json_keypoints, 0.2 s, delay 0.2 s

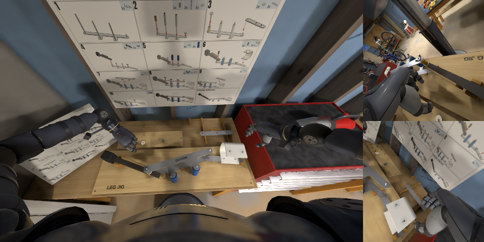R 385 -362 251, -1 9 -100, 90 43 3, 48, tips 15 15 124, 21 78 126, 4 78 125, -12 79 122, -28 81 110. L 421 263 150, 9 -12 -99, 71 70 -2, 35, tips 15 -12 124, 15 -82 125, 6 -43 75, -10 -40 66, -21 -39 59. Base. Camera 124 -3 777, 59 -3 -80, -4 -100 0
{"right": {"points": [386.3, -372.7, 370.1, 354.4, -376.3, 249.6, 415.6, -347.5, 251.6], "thumb": [15.2, 15.3, 124.2], "index": [21.1, 78.0, 125.7], "middle": [3.6, 77.8, 125.1], "ring": [-12.2, 79.1, 122.1], "little": [-27.8, 81.3, 109.6]}, "left": {"points": [410.0, 277.8, 268.9, 440.9, 282.8, 149.8, 401.7, 243.9, 150.8], "thumb": [14.9, -12.3, 124.2], "index": [15.0, -81.8, 124.8], "middle": [6.4, -43.2, 74.7], "ring": [-9.7, -40.1, 66.2], "little": [-21.3, -38.8, 59.3]}, "base": [0.0, 0.0, 0.000]}

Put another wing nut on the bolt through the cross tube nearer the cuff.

{"right": {"points": [386.2, -372.5, 369.9, 354.4, -376.1, 249.4, 415.3, -347.4, 251.4], "index": [21.1, 77.6, 125.6], "middle": [3.7, 77.1, 125.1], "little": [-27.8, 81.5, 109.5]}, "left": {"points": [467.0, 337.9, 228.0, 504.8, 350.3, 111.4, 485.4, 298.4, 112.7], "thumb": [15.4, -12.4, 124.1], "index": [15.0, -81.9, 125.4], "middle": [6.5, -43.2, 74.7], "ring": [-9.7, -40.1, 65.7], "little": [-21.1, -38.9, 59.3]}}
